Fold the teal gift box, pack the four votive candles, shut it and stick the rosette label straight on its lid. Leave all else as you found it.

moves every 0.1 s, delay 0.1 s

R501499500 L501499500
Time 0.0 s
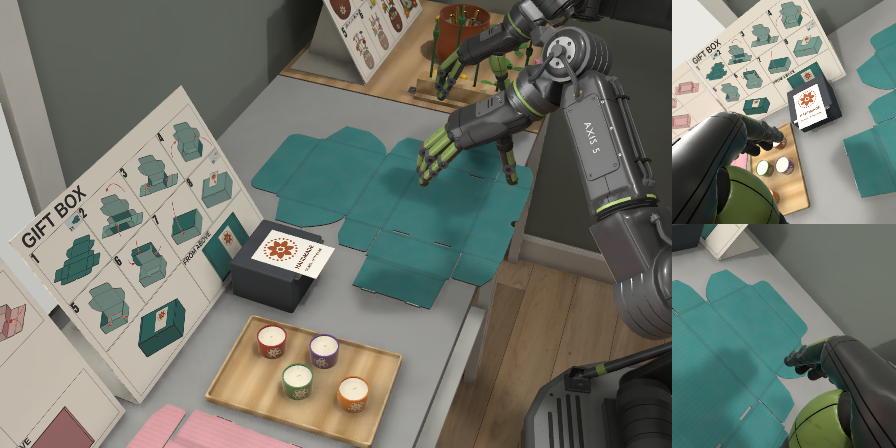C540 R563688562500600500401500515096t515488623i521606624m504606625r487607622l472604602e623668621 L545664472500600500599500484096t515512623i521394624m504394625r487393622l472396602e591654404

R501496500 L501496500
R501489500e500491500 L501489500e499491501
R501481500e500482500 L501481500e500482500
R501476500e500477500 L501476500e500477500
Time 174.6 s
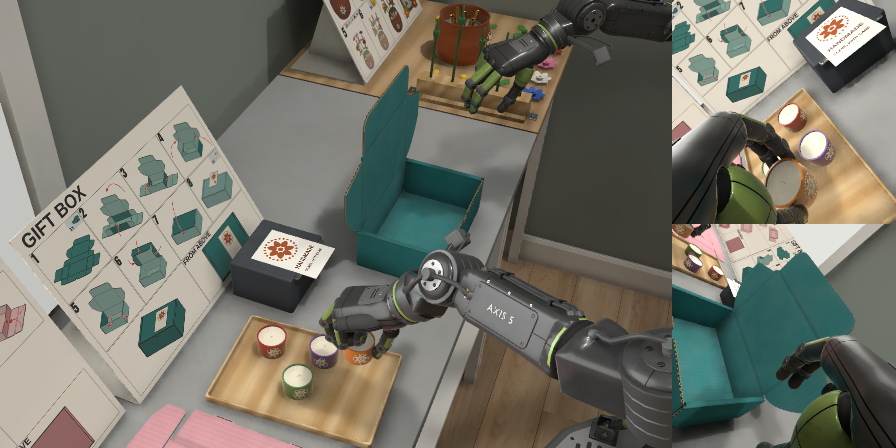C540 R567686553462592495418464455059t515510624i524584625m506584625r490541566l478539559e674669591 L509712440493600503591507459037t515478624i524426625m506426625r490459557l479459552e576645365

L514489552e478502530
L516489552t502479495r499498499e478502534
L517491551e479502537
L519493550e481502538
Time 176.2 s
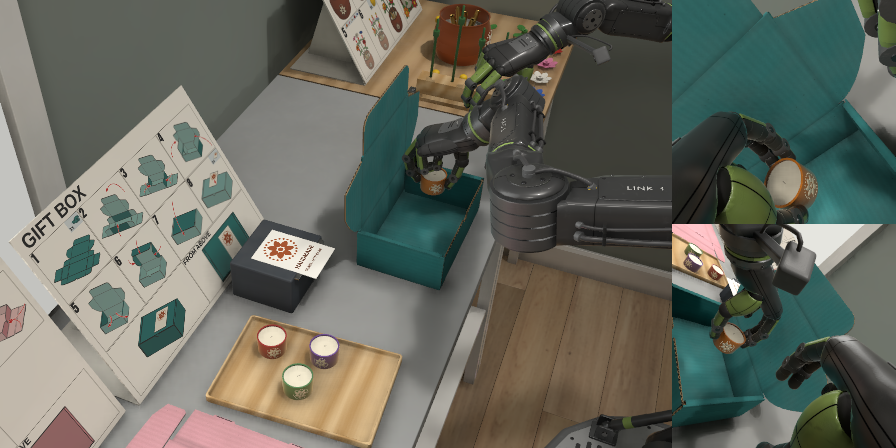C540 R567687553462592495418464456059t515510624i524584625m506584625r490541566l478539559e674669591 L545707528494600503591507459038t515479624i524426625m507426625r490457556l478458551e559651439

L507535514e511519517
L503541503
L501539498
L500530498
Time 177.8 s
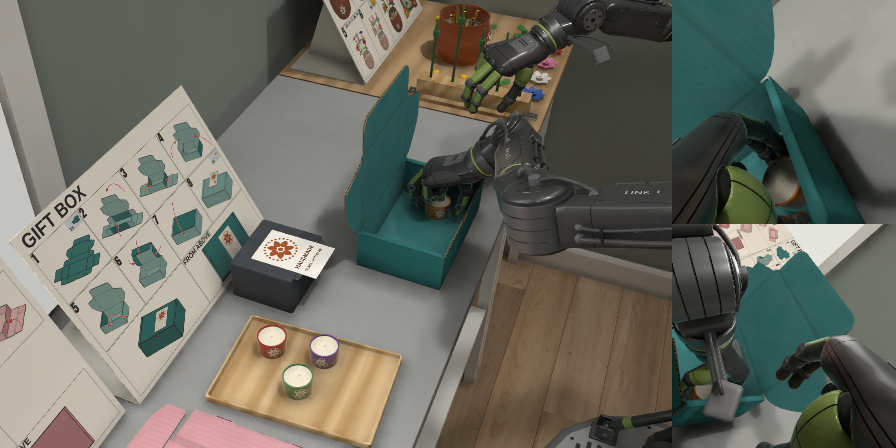C540 R567687553462592495418464456059t515510624i524584625m506584625r490541566l478539559e674669591 L549730536494600503591507459049t515485624i524421625m506422625r490459561l478459555e566665449

Lr500500502l501501503
Lr500500502
Lr500500502
L500499498r500500502l500500501
L500499497r500500502
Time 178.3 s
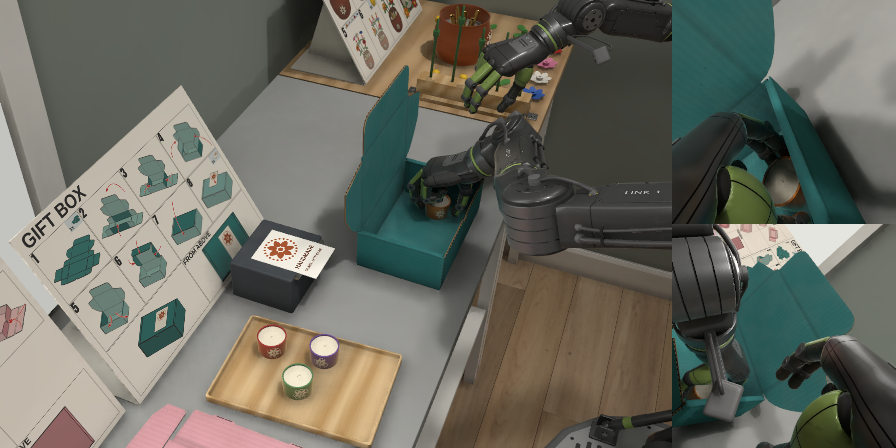C540 R567687553462592495418464456059t515510624i524584625m506584625r490541566l478539559e674669591 L549730536494600503591507459048t515485624i524422625m506422625r490459564l479461559e566665449

hold
Lr500500501
hold
L501499499
L501488499t500501500i500499500m500499500
L501467499e493481499
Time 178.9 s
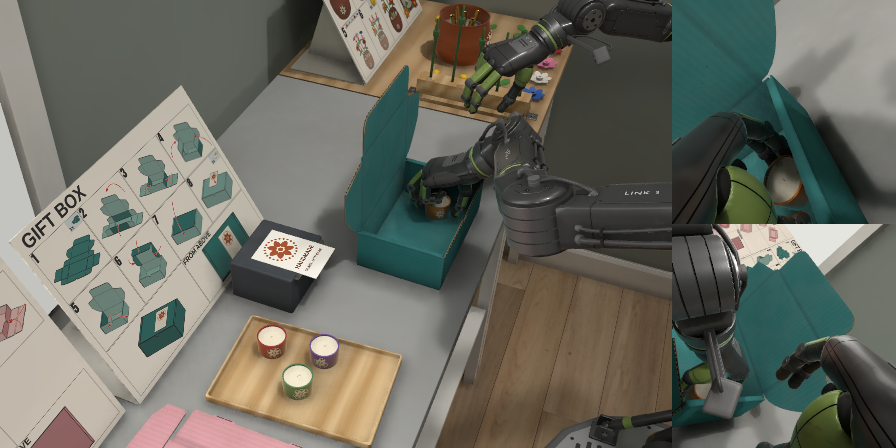C540 R567687553462592495418464456059t515510624i524584625m506584625r490541566l478539559e674669591 L549731536494600503591507459048t515485624i524422625m506422625r490460566l478461560e566665448

L499453495t500502500i500498500m500498500e489473495
L496451489t500501500e488474489
L491463477t500501500m500498500e487480477
L484479462t500501500
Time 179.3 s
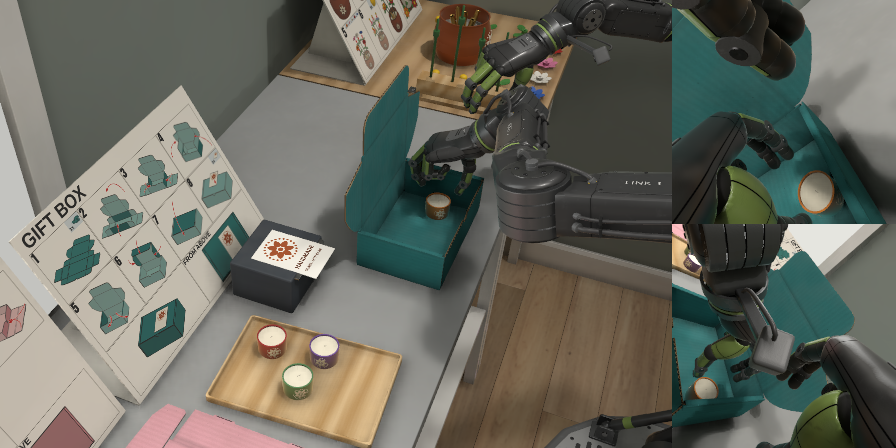C540 R567687553462592495418464456059t515510624i524584625m506584625r490541566l478539559e674669591 L548714534493600503591508459052t515486624i524420625m506420625r490460566l478461560e562655445

L479492452i500499500
L478497450t500501500
L478499449t500501500m500499500e495495452
L479499450t500501500e498493452
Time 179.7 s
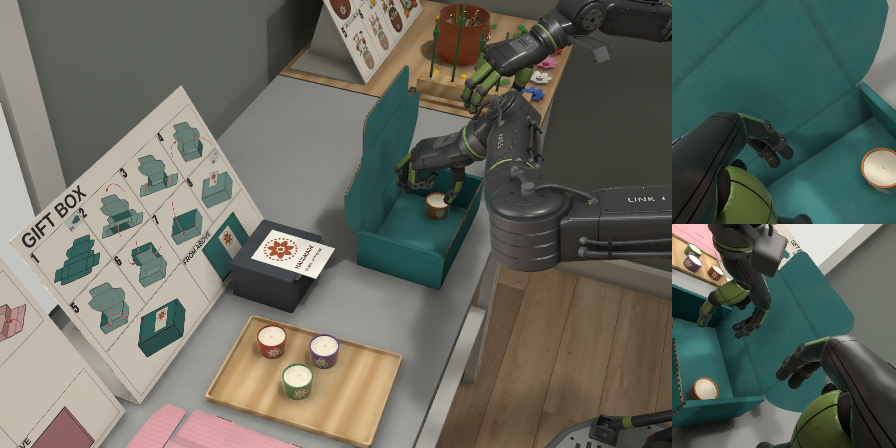C540 R567687553462592495418464455059t515510624i524584625m506584625r490541566l478539559e673669591 L540708516493600503591508459053t515487624i524419625m506419625r490460566l478461560e557652426

L479498450t500501500i499499500e501493453
L479499450t500501500e504494455
L478499450t500501500i500498500m500499500
L477499450t500501500
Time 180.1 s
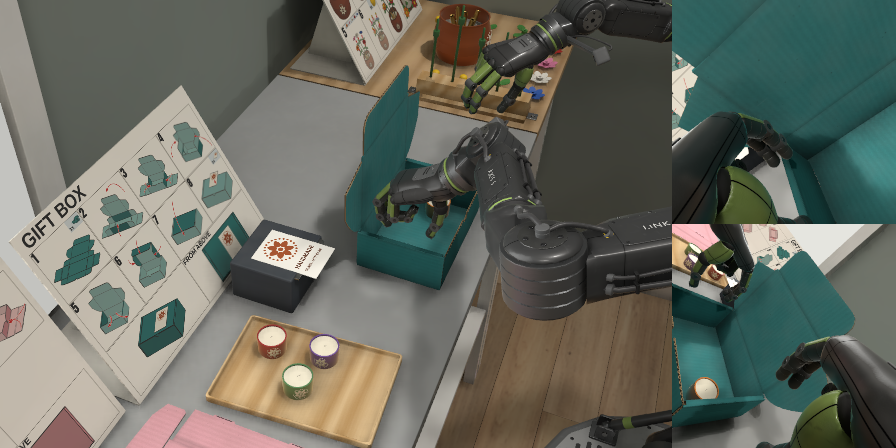C540 R567687553462592495418464456059t515510624i524584625m506584625r490541566l478539559e674669591 L530708494493600503591507459055t515488624i523418625m506418625r490460566l478461560e557649405

L477499451t500502500m500498500
L474500452t500501500e513493464
L470502454t500502500i500499500e512492471
L467503458t500501500
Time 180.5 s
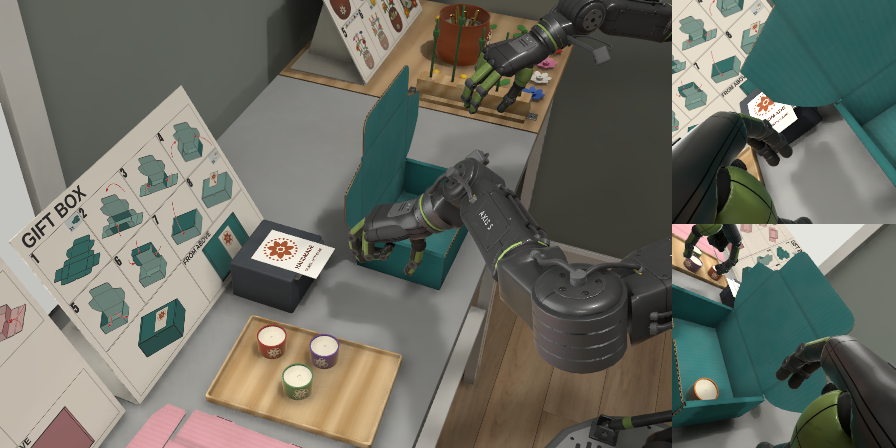C540 R567686553462592495418464456059t515510624i524584625m506584625r490541566l478539559e674669591 L518709473493600503591507459058t515490624i524417625m506416625r490460566l478461560e562647386

L465504460t500502500i500498500m500499500
L464506462
L468514468
L477526478
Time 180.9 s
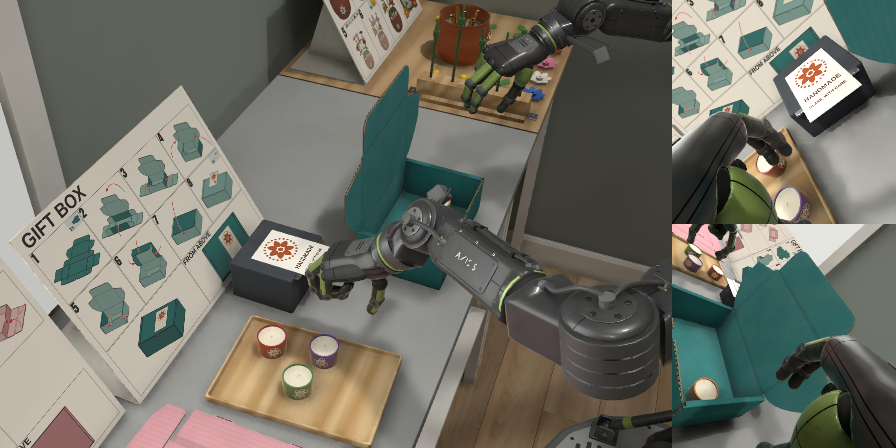C540 R567687553462592495418464456059t515510624i524584625m506584625r490541566l478539559e674669591 L503711455494600503591507459061t515491624i524415625m506416625r490460566l478461560e566646378

L488526489
L496512497
L500501499
L502499500
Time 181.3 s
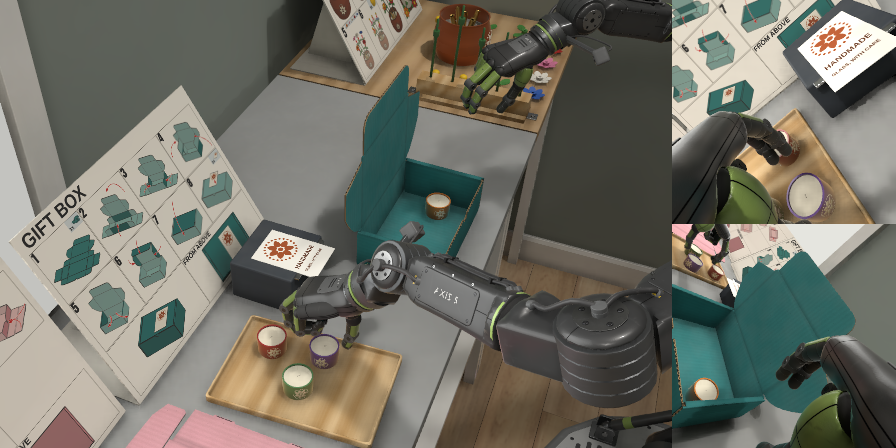C540 R567687553462592495418464455059t515510624i524584625m506584625r490541566l478539559e674669591 L496721449494600503591507459062t515492624i524415625m506415625r490460566l478461560e566649379

L502499500
hold
hold
L501499501
hold
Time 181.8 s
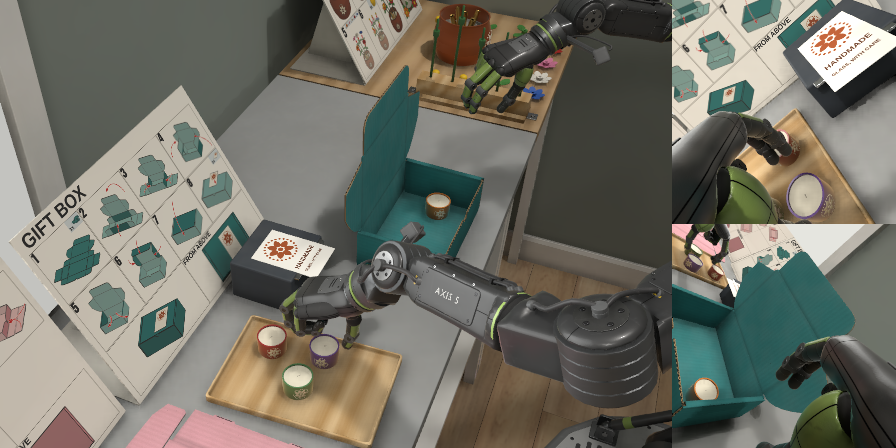C540 R567687553462592495418464455059t515510624i524584625m506584625r490541566l478539559e674669591 L496721449494600503591507459062t515492624i524415625m506415625r490460566l478461560e566649379

hold
hold
L502507500t500496500i500501500m500501500
L502516499t500491500i500504500m500504500r500500498l501500498
L502520499t500497500i500502500m500501500r500501500l501500500e498506506
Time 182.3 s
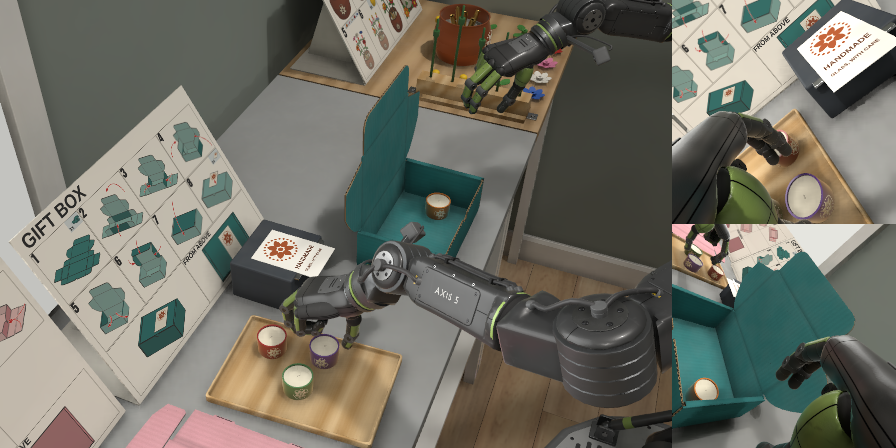C540 R567686553462592495418464455059t515510624i524584625m506584625r490541566l478539559e674669591 L496722450494600503591507459061t515491624i524415625m506416625r490460566l478461560e566650380

L501518499t500491500i499506500m500505500r500500499l500500499
L501511500500499500500t500492500i500510500m500510500r500500501l500500501
Lt500491500i500512500m500512500r500500501
Lt500497500i500502500m500502500
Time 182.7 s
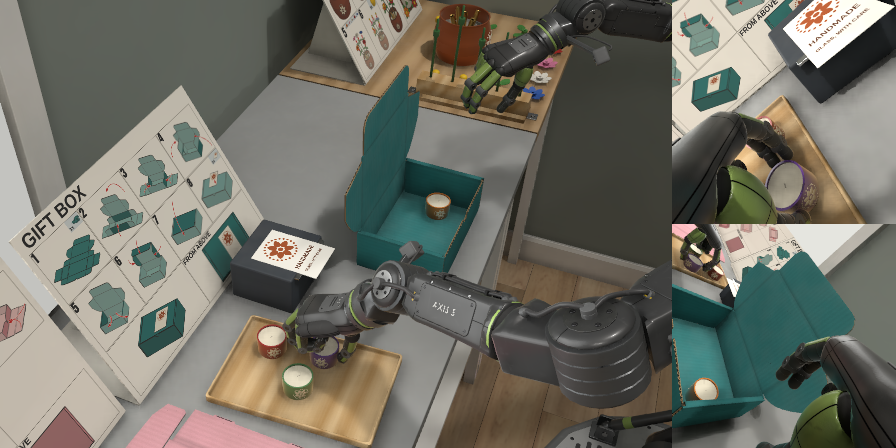C540 R567687553462592495418464455059t515510624i524584625m506584625r490541566l478539559e674669591 L496730449494600503591507460044t515481624i523422626m506422625r490460565l479461559e566653382

Lt501485497i499505499m500504499r500500498l500500498
Lt502473492i499510497m500509496r500500497l501500497
L501499499t503472491i499514497m500512496r500500497
Lt503472491i498517496m500515495r500500497l501499497
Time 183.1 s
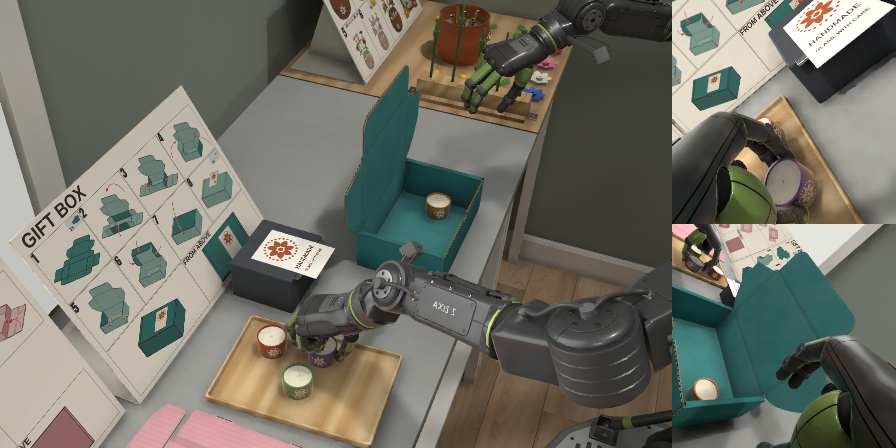C540 R567687553462592495418464455059t515510624i524584625m506584625r490541566l478539559e674669591 L496730449494600503591507460038t515477624i524425625m506425625r490460564l479461558e566653382

Lr500500497
L501495500t502474492i498516497r500500497l500500498
L502480501t502475492m500514496r500500497l500500498
L503464502t502476493i499514497m500513496l500500498
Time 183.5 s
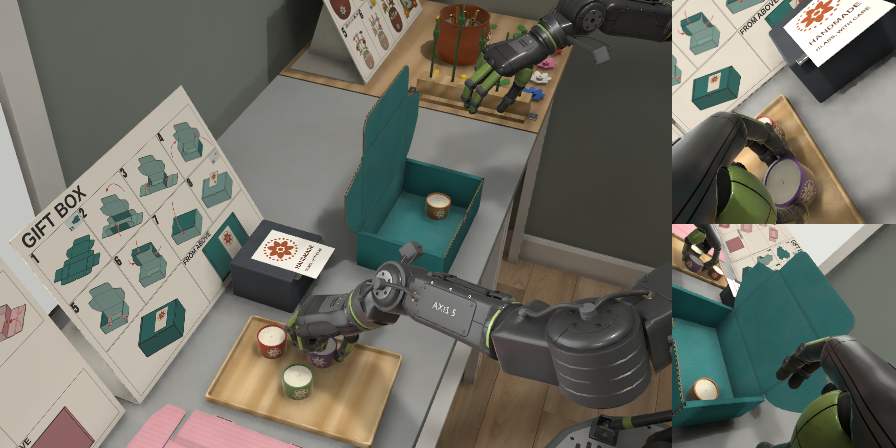C540 R567687553462592495418464455059t515510624i524584625m506584625r490541566l478539559e674669591 L496729449494600503591507460037t515477624i524425625m506426625r490460560l479460555e566653381

L511458509t502477494m500512497r500499498l500499498
L521462519t502478494i498512498m500511497l500499498
L529472528r500499499e497491503
L535481534t502479495i498511498m499510497r499499499l500499499e494494509
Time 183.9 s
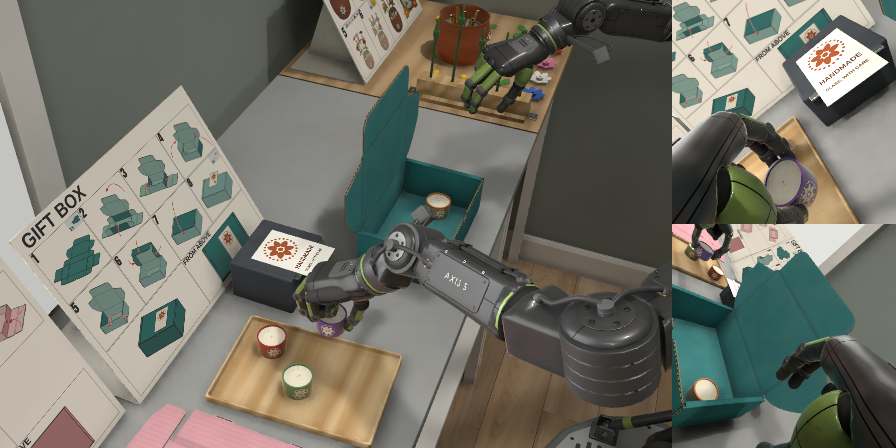C540 R567686553462592495418464455059t515510624i524584625m506584625r490541566l478539559e674669591 L501714453493600503591507460037t515478624i524426625m506426625r490459558l479460552e567647378

L536486540t502480495e491499516
L533488542r500499499e488499523
L530492545r500499499
L527495548
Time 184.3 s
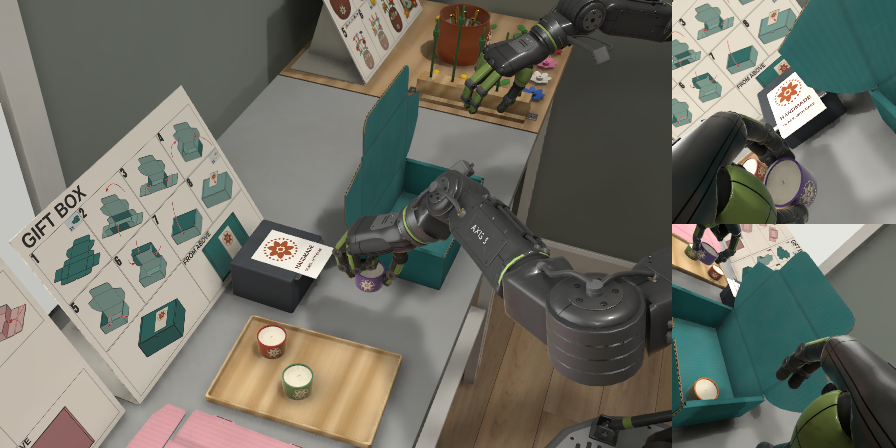C540 R567687553462592495418464456059t515510624i524584625m506584625r490541566l478539559e674669591 L514707467493600503591507460037t515478624i524426625m505426625r490459557l478459551e563646384

L523497549
L521498549e488503546
L520499551500501500500e491504547
L520499551e494504550
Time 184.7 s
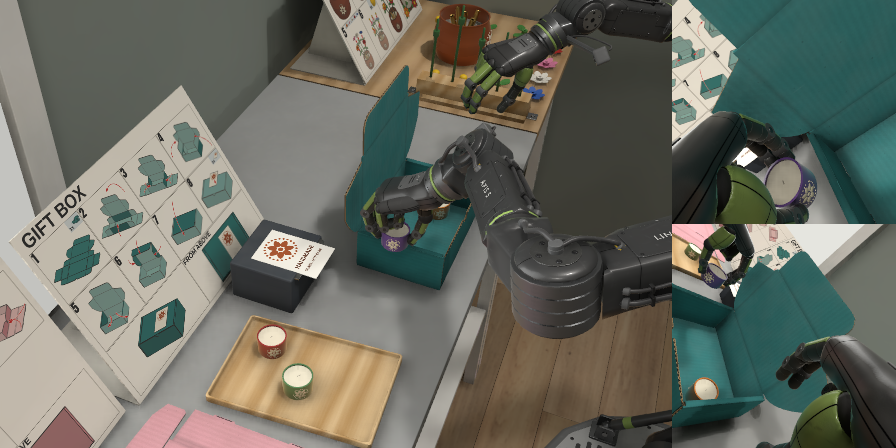C540 R567687553462592495418464456059t515510624i524584625m506584625r490541566l478539559e674669591 L525706488494600503591507460037t515478624i524426625m505426625r490458556l478459551e557647402

L520500550e497503551
L520500549
L519502548
L518508544
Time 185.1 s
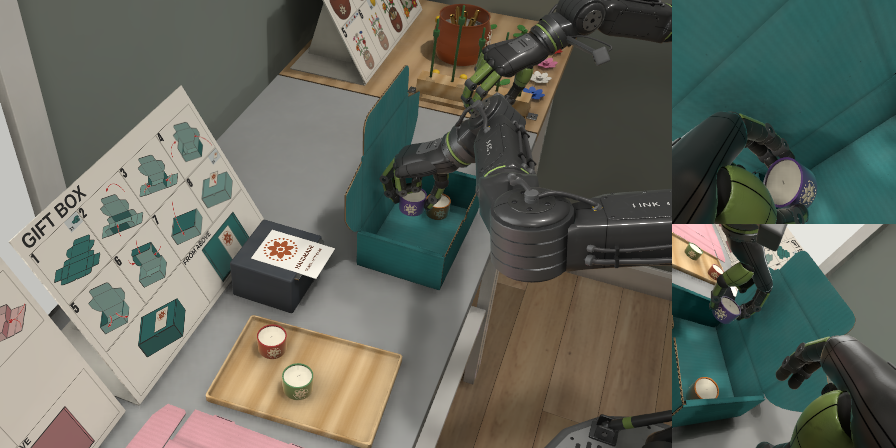C540 R567687553462592495418464455059t515510624i524584625m506584625r490541566l478539559e674669591 L535706513494600502591507459037t515478624i524426625m505426625r490458556l478459551e556649424

L513522530e510514535
L506535515e509517520
L502541504t501479494r500499500e508521510
L501540499e508524506
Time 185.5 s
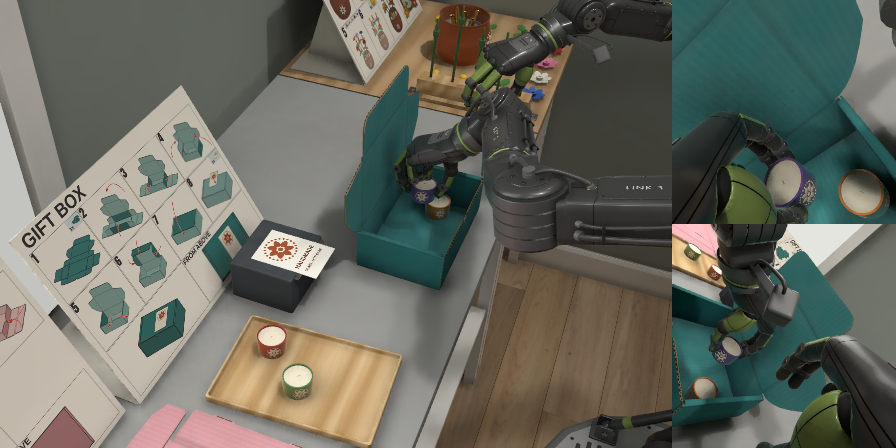C540 R567686554462592495418464456059t515510624i524584625m506584625r490541566l478539559e674668591 L540713528494600502591507459037t515478624i524426625m505426625r490458556l478459551e560655439

L500530498e506517504
L501520498t501484496i499509498m501508498
L501509499t501494499i500503499m500503499
Lt500501500i500499500m500499500
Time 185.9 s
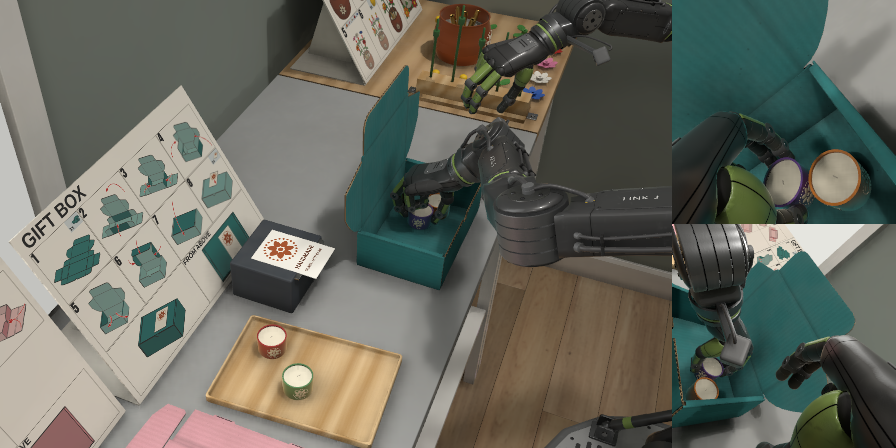C540 R567687553462592495418464456059t515510624i524584625m506584625r490541566l478539559e674669591 L540729528494600503591507459037t515478624i524426625m505426625r490457556l478459551e562662441

Lt500503500i500496500m499497500
Lt500504500i500495500m500496500
hold
Lt500503500i500499500m500499500r500502502l500501501
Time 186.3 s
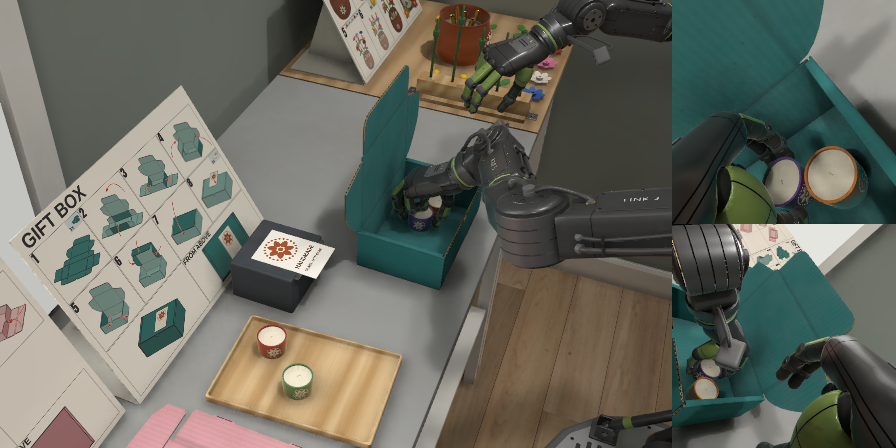C540 R567687553462592495418464456059t515510624i524584625m506584625r490541566l478539559e674669591 L541731528494600503591507459044t515481624i524422625m505423625r490457556l478459551e563663441

Li500501500r500502504l501503503
Lm501500500r500501503l501502505
Lr500501506
hold
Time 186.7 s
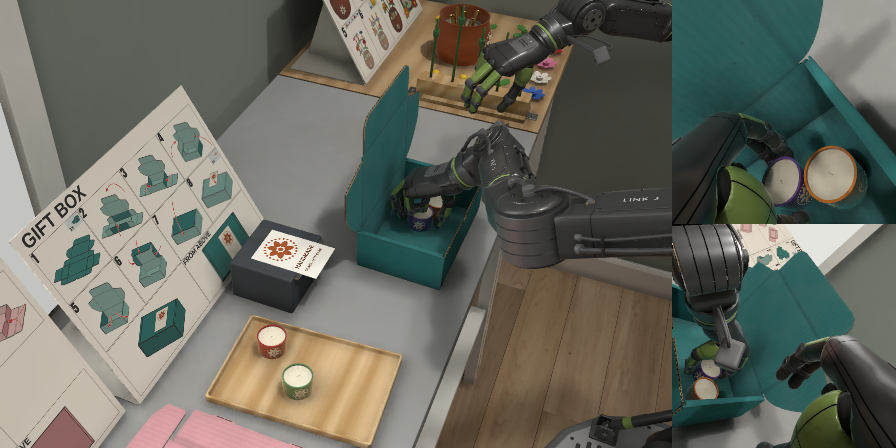C540 R567687553462592495418464456059t515510624i524584625m506584625r490541566l478539559e674669591 L541730528494600503591507459048t515484624i524421625m506421625r490459560l479461554e563663441

Lr500501504l500500502
hold
Lr500500502l500500502
hold
L500499498l500500502
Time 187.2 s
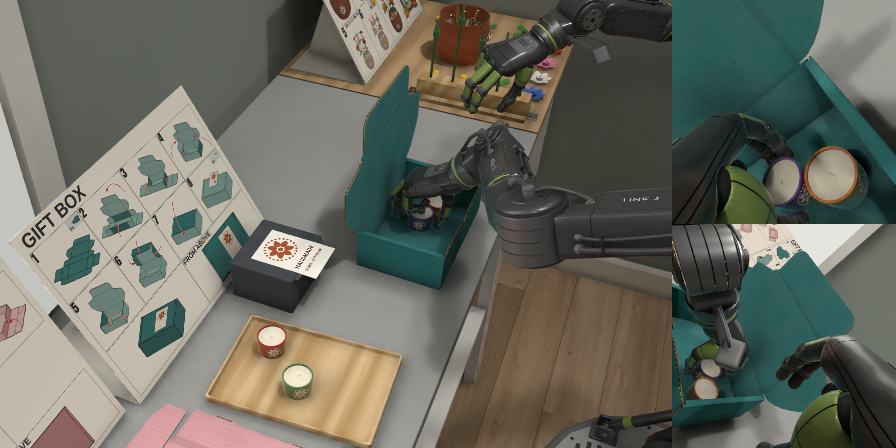C540 R567687553462592495418464456059t515510624i524584625m506584625r490541566l478539559e674669591 L541730528494600503591507459048t515484624i524421625m506421625r490460565l479461558e563663441

L500499497
hold
hold
hold
L501477499t500502500i500499500m500499500
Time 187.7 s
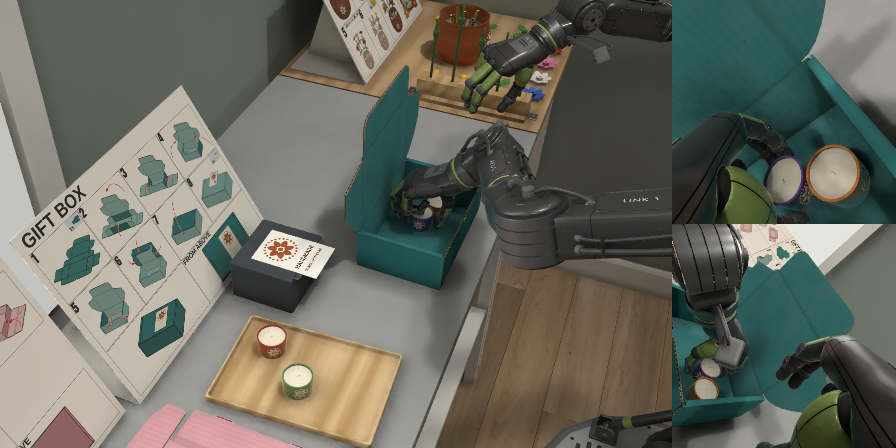C540 R567687553462592495418464456059t515510624i524584625m506584625r490541566l478539559e674669591 L540730528494600503591507459048t515484624i524421625m506421625r490460566l478461560e563663440

L500455498t500503500i500498500m500498500
L498448491e489471489
L495455480m500498500
L488471465i500499500
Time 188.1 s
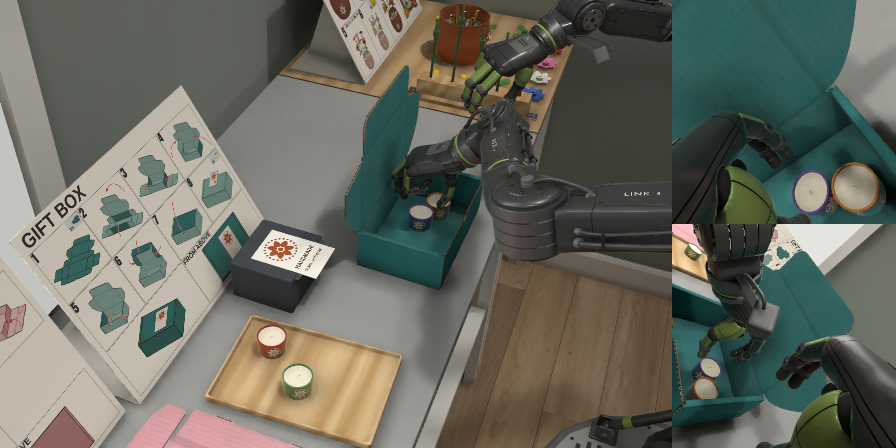C540 R567687553462592495418464456059t515510624i524584625m506584625r490541566l478539559e674669591 L540716526493600503591507459052t514486624i524420625m506420625r490460566l478461560e559655437

L483488452t501502500i500499500
L481497446i500499500e496494450
L481499445i500499500m500499500e499492450
L481498446i500499500
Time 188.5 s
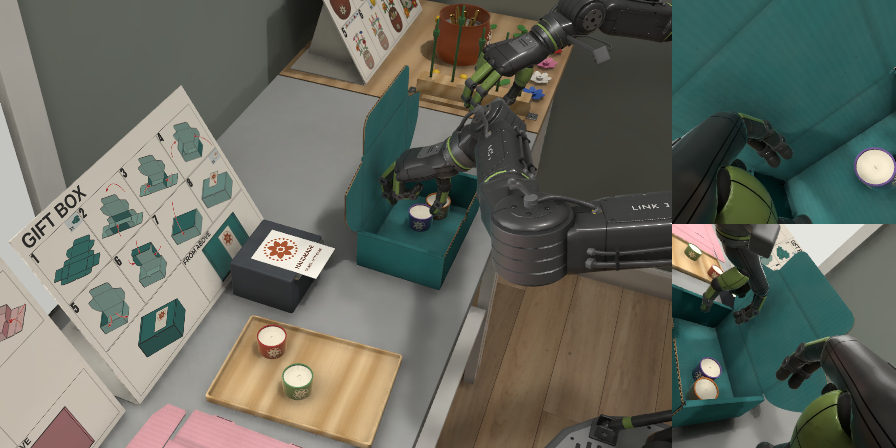C540 R567687553462592495418464456059t515510624i524584625m506584625r490541566l478539559e674669591 L533708508493600503591507459054t515488624i524419625m506419625r490460566l478461560e556650419

L482499447t500501500i500498500m500498500
L481499446i500499500
L480500446t500502500i500499500e513495455
L477500448i500499500e514492460
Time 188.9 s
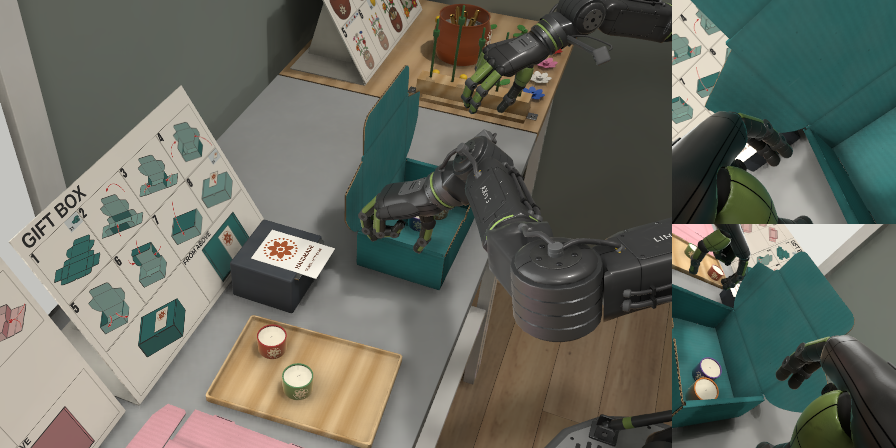C540 R567687553462592495418464456059t515510624i524584625m506584625r490541566l478539559e674669591 L524708485493600503591507459057t515489624i524417625m507417625r490460566l478461560e559648396

L473500451m500499500e514493466
L469502453e513494472
L466502456t500501500i500499500
L465502457
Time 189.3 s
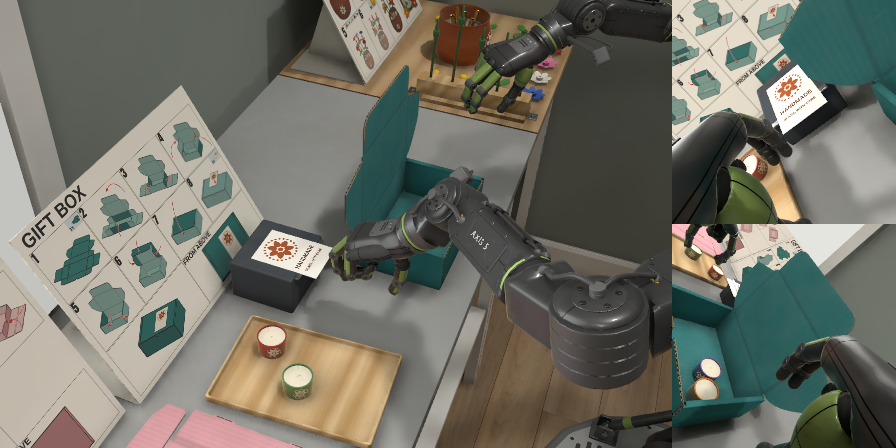C540 R567687553462592495418464455059t515510624i524584625m506584625r490541566l478539559e674669591 L512709463494600503591507459059t515490624i524417625m507416625r490460566l478461560e565645381

L464502456t500501500i500498500m500499500
L464503457i500499500
L466506460
L473519469
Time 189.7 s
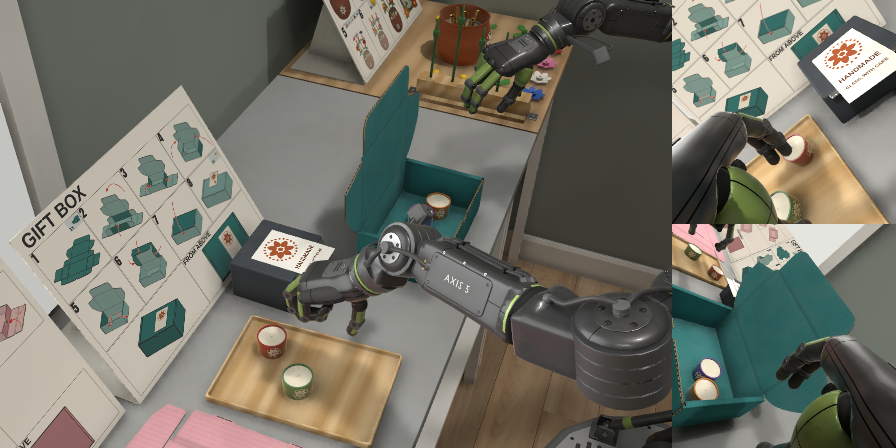C540 R567687553462592495418464455059t515510624i524584625m506584625r490541566l478539559e674669591 L495711445494600503591506459061t515491624i524415625m507415625r490460566l478461560e568645375

L482529480e496509509
L492521491
L498506498
hold
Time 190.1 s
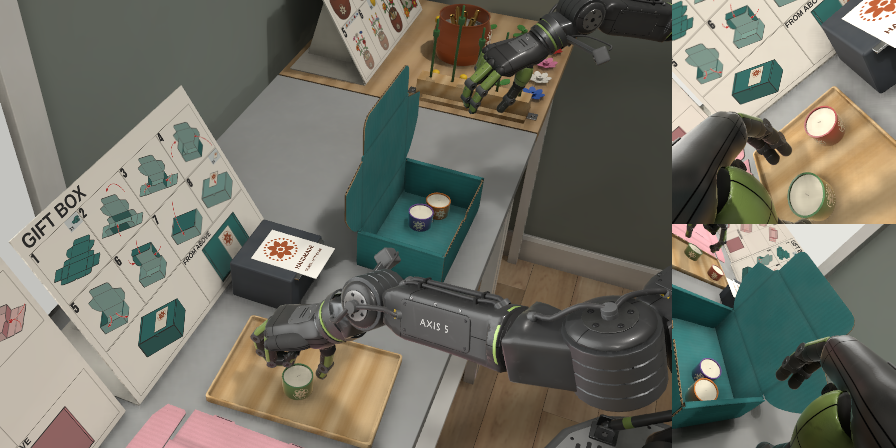C540 R567686553462592495418464455059t515510624i524584625m506584625r490541566l478539559e674668591 L486720435494600502591506459061t515491624i524415625m507415625r490460566l478461560e567647377

hold
hold
hold
L501499502
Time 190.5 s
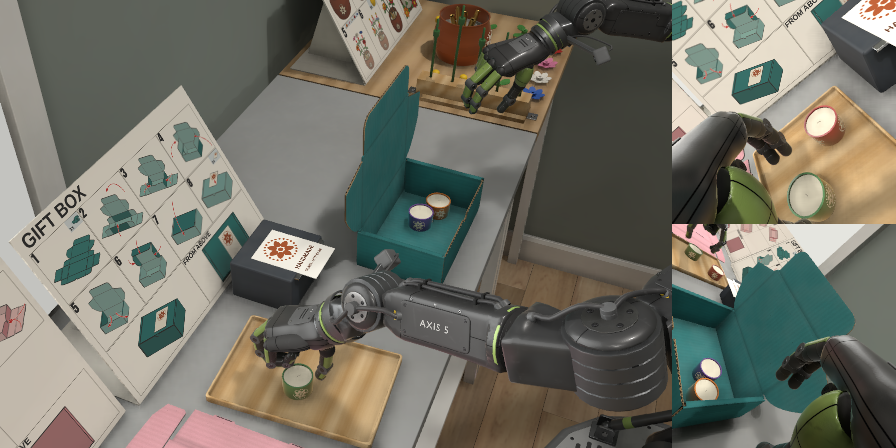C540 R567686553462592495418464455059t515510624i524584625m506584625r490541566l478539559e674669591 L486720435494600502591507459061t515491624i524415625m507415625r490460566l478461560e567648377

hold
L502498501
hold
hold
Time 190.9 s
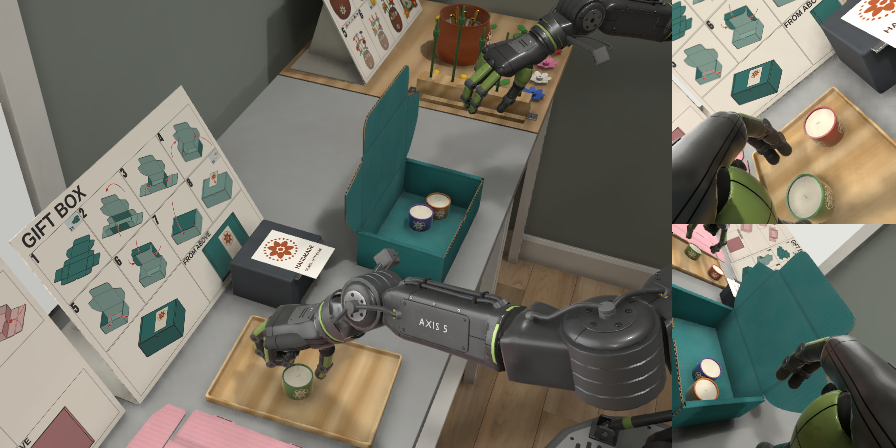C540 R567687553462592495418464456059t515510624i524584625m506584625r490541566l478539559e674669591 L486721436494600502591507459061t515491624i524415625m507415625r490460566l478461560e567648377

hold
L501508500501500500500t500499500i500502500m500501500
L501517499i500501500m500500501
L502520499t500493500i500503500m500502500r500500499l501500499
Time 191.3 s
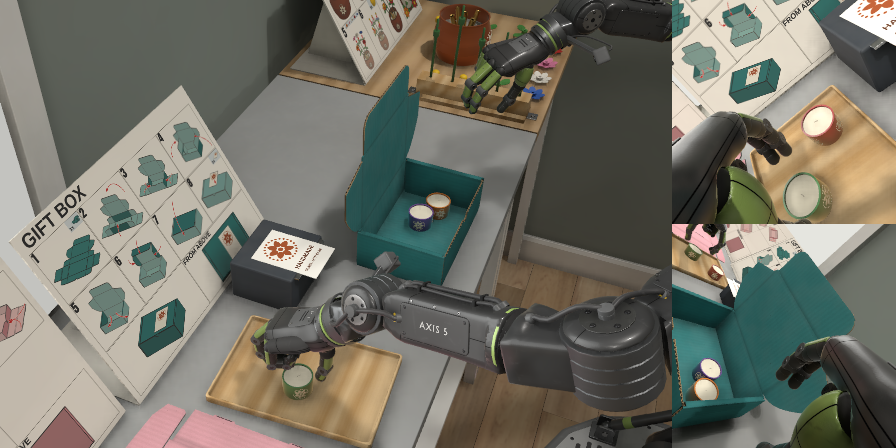C540 R567686553462592495418464455059t515510624i524584625m506584625r490541566l478539559e674669591 L486723435494600503591507459060t515491624i524416625m507416625r490460566l478461560e567648377

L502518499t500495500i500505500m500505500r499500500l501500500
L502511499t500488500i500512500m500512500
L501503499t500489500i500512500m500512500
Lt500497500i500501500m500501500
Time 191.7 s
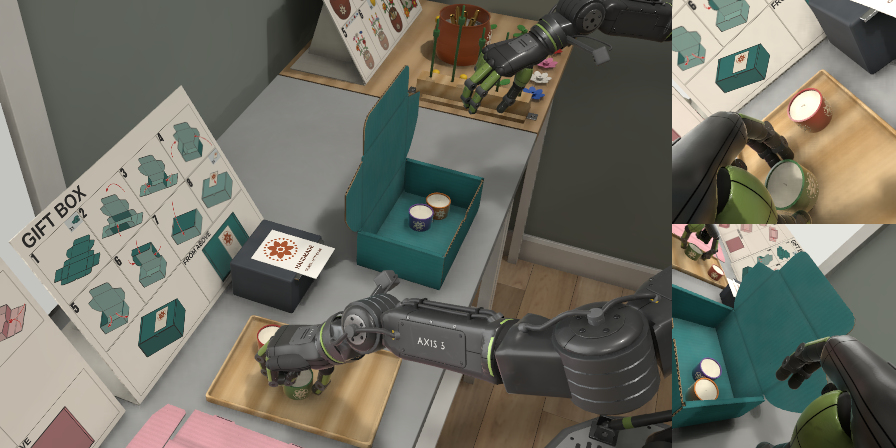C540 R567687553462592495418464455059t515510624i524584625m506584625r490541566l478539559e674669591 L487730435494600503591507459043t515482624i524425625m507424625r490460566l479461560e567652379

Lt501487498i499505499m500504498r501499498l500500498
Lt502476494i498511498m499509497r501500497
Lt502472492i498515497m499513496l501500497
Lt502474492r500500497
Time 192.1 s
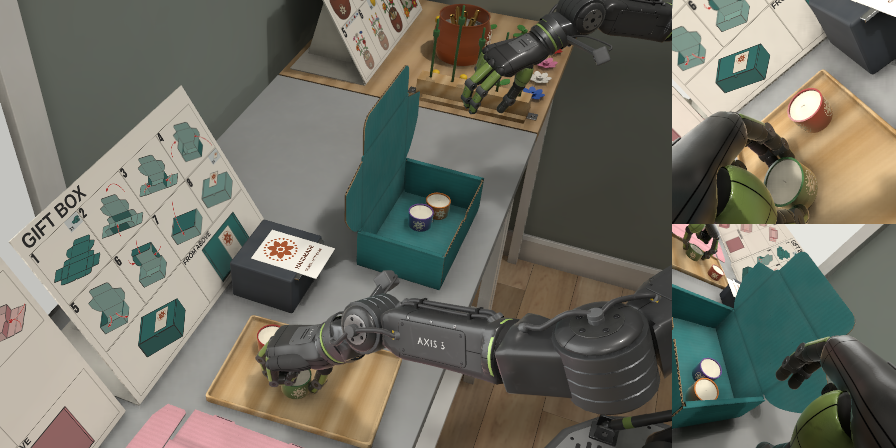C540 R567687553462592495418464455059t515510624i524584625m506584625r490541566l478539559e674669591 L487730435494600503591507459038t515478624i524425625m506425625r490460564l479461558e567652379

Lt502472492i498518496m500515496r500500497l501499497
L501495500t502473492i498517496r500500497
L502479501t502474492m500514496r500500497l500500498
L504463503t502475493i499515497m500512497r500500497l500500498
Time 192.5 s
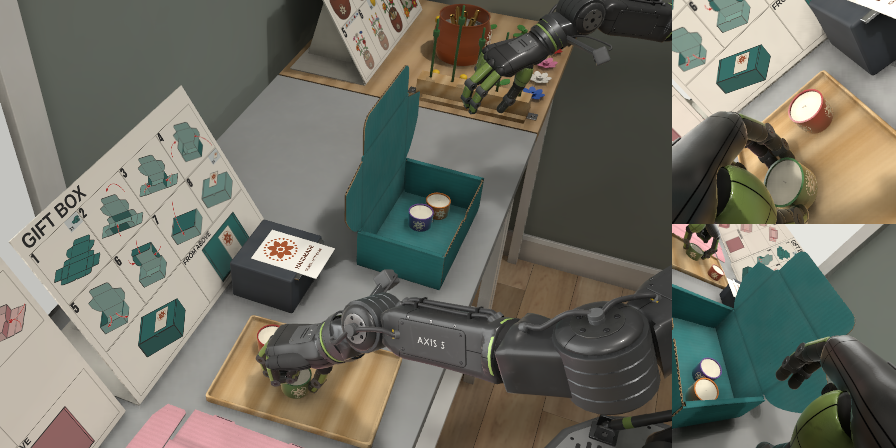C540 R567687553462592495418464455059t515510624i524584625m506584625r490541566l478539559e674669591 L487729435494600503591507459037t515478624i524426625m506427625r491460560l479460555e567652379

L512459512t502476494i499514497m500511497l500500498e502482491
L522465523t502478494i499513497r499499498l500499498
L531476534t502479495m500510497
L535484540t502480495i498512498l500499499
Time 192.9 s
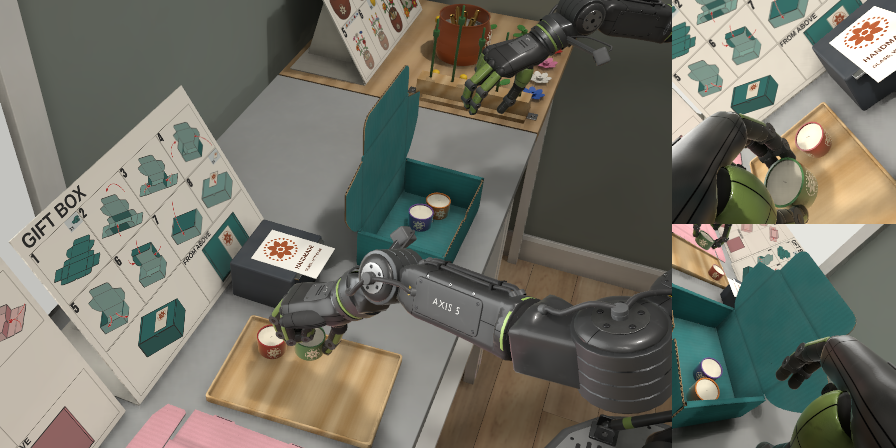C540 R567687553462592495418464455059t515510624i524584625m506584625r490541566l478539559e674669591 L493713442493600503591507459037t515479624i524426625m506427625r490459558l479460552e568645375

L537489543i498511498m500509497r500499499l500499499
L537489543t501480495
L537490543r500499499e489498519
L535491544
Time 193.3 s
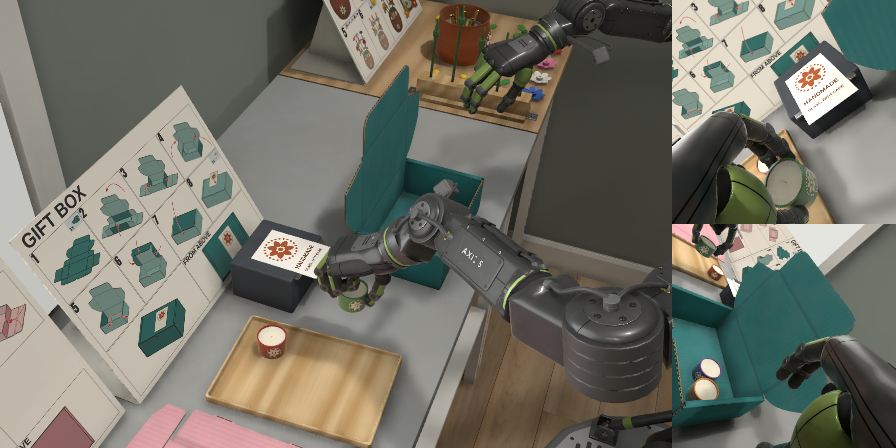C540 R567687553462592495418464455059t515510624i524584625m506584625r490541566l478539559e673669591 L509708460493600503591507459037t515479624i524426625m506427625r490459556l478459551e567645378

L533493547
L531497548
L528498550e485504542
L526499550e486502547
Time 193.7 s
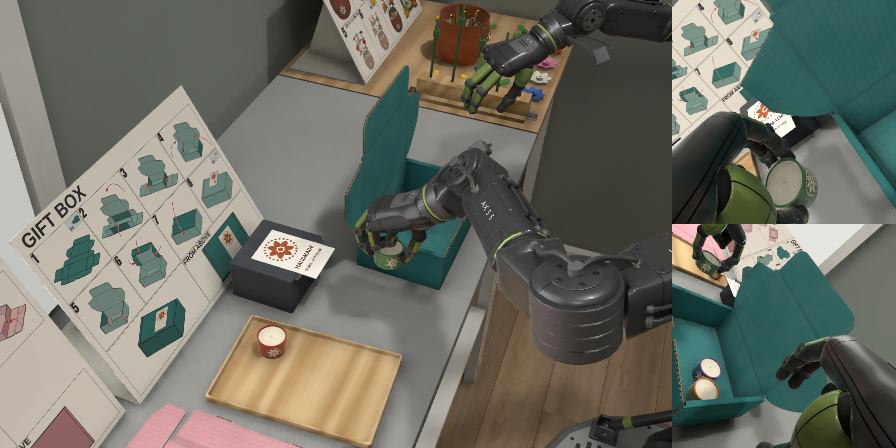C540 R567687553462592495418464455059t515510624i524584625m506584625r490541566l478539559e674669591 L523706481493600504591507459037t515479624i524426625m506426625r490458556l478459551e561646390

L524499550
L524500550
L524501549
L524506546e500506549
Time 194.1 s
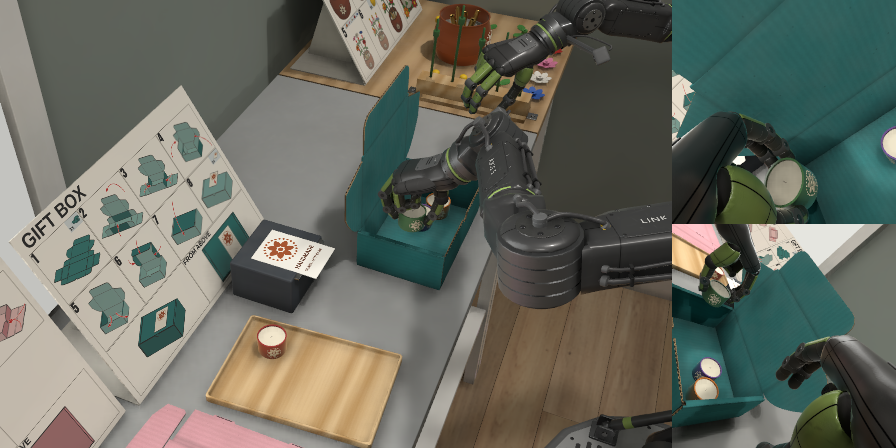C540 R567687553462592495418464455059t515510624i524584625m506584625r490541566l478539559e673669591 L534706503494600503591507459037t515479624i524426625m506427625r490458556l478459551e556648411

L517520533
L510534519
L505543506500500500500
L501541500
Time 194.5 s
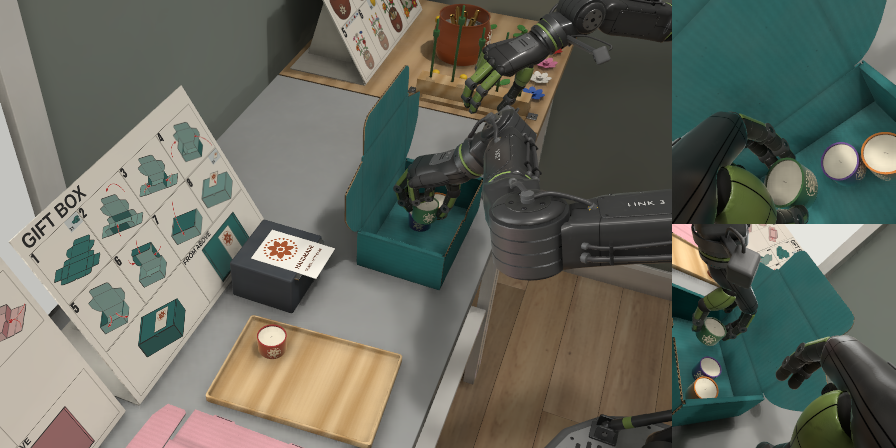C540 R567687554462592495418464456059t515510624i524584625m506584625r490541566l478539559e674669591 L540718517494600503591507459037t515479624i524426625m506427625r490458556l478459551e557654427

L500532497e505516504
L501521498t501484496i499509498m501507498r500499500e503509503
L501510499t500495499i500503499m500502499
Lt500501500i500499500m500499500r500501500
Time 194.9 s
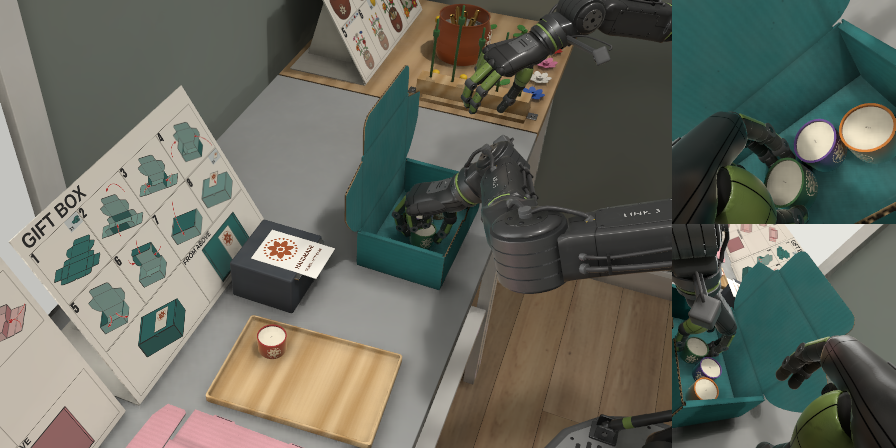C540 R567687553462592495418464456059t515510624i524584625m506584625r490541566l478539559e674669591 L540730516494600503591507459038t515479624i524426625m506426625r490458556l478459551e560662429

Lt500503500i500497500m499497500r500501500
Lt500504500i500495500m500496500
hold
Lt500503500i500499500m500499500r500501502l500501501
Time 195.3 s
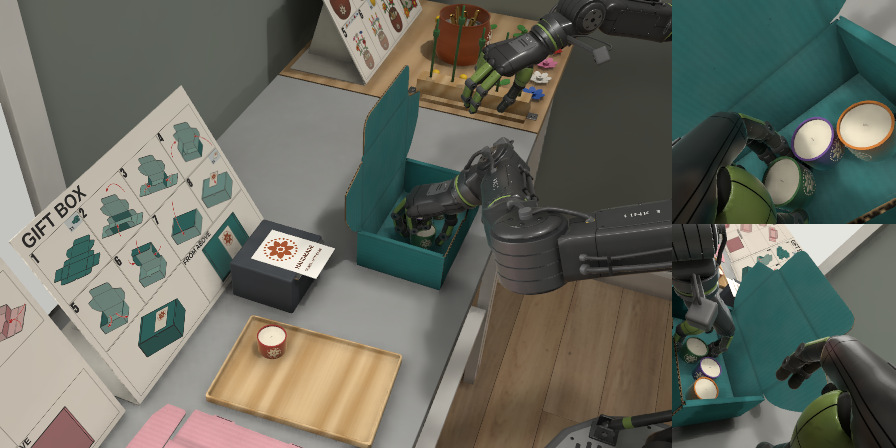C540 R567687553462592495418464456059t515510624i524584625m506584625r490541566l478539559e674669591 L540731516494600503591507459046t514483624i524422625m506422625r490459556l478459551e560662429

Lt501502500r500499504l501503503
Lm501500500r500501505l500502505
hold
Lr500500502l500500502
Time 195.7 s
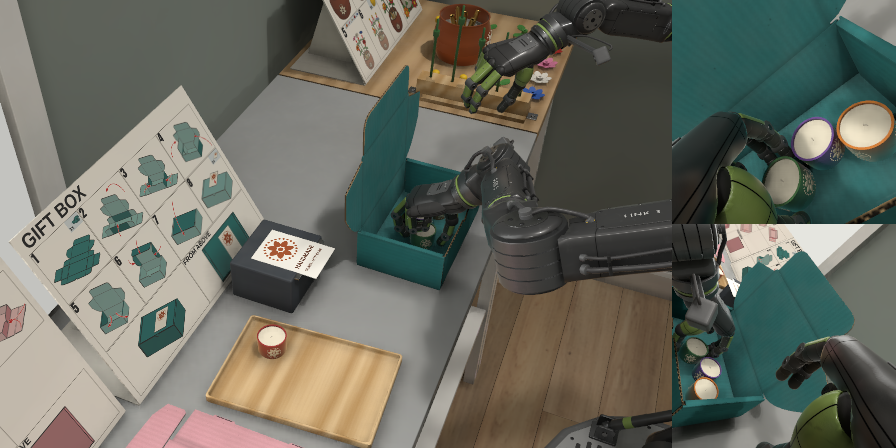C540 R567687553462592495418464456059t515510624i524584625m506584625r490541566l478539559e674669591 L540731516494600503591507459048t515485624i524422625m506422625r490459560l479461554e560662429

Lr500500502l501500502
Lr500500502
Lr500500502
Lr500500502l500500502
L500499498r500500502
L500499497
Ll500500501
